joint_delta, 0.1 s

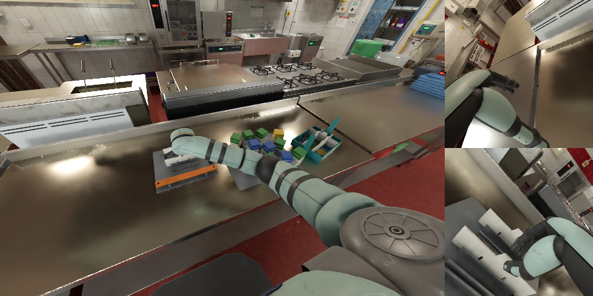R joints 57 22 -47 83 43 -91 85, 598 -43 80, 14 0 -99, 99 0 14, 15, tips 12 25 104, 17 53 105, 4 53 105. L joints 130 113 -112 111 -133 95 -148, 419 504 335, 0 0 -100, -77 -64 0, 81, tips 13 10 103, 18 -89 104, 3 -90 105. Torso joints 296. Base. Head -22 41. Camera 109 -30 568, 65 -28 -71, -37 -93 3

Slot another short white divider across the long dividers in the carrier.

R493497493491487517498499t500500500i500500500m500500500 B500500500 E501500
